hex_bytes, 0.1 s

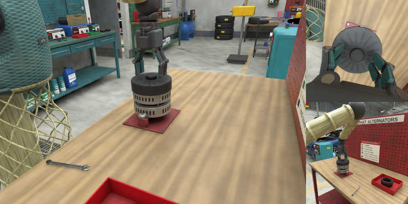R -17 230 755, 0 100 0, 90 0 -44, 80. Camera 424, -2 42 91, 100 4 0

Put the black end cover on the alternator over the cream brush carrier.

7F87CE6FB800800800496
